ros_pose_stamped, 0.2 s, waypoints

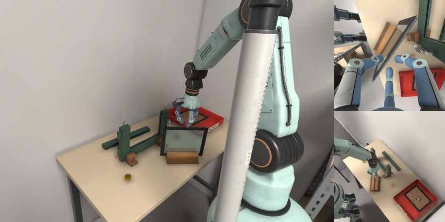R 382 -9 964, 0 0 -100, 93 -37 0, 29, tips 0 -24 146, 19 11 146, -19 11 145. Base. Camera -271 521 1450, 75 -47 -46, -48 -87 11
pose: {position: {x: 0.3818, y: -0.0089, z: 0.9641}, orientation: {x: -0.827, y: -0.562, z: 0.001, w: 0.001}}
gripper: {position: 0.0290}
thumb: {thumb_x: 0.0000, thumb_y: -0.0236, thumb_z: 0.1456}
index: {index_x: 0.0189, index_y: 0.0110, index_z: 0.1455}
middle: {middle_x: -0.0191, middle_y: 0.0110, middle_z: 0.1455}
base: {forward: 0.0000, left: 0.0000, turn_left: 0.000}

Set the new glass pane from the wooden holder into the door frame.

pose: {position: {x: 0.3813, y: -0.0081, z: 0.9441}, orientation: {x: -0.827, y: -0.562, z: 0.001, w: 0.001}}
gripper: {position: 0.0088}
thumb: {thumb_x: 0.0000, thumb_y: -0.0126, thumb_z: 0.1416}
index: {index_x: 0.0049, index_y: 0.0030, index_z: 0.1396}
middle: {middle_x: -0.0061, middle_y: 0.0030, middle_z: 0.1395}
base: {forward: -0.0002, left: 0.0003, turn_left: 0.000}
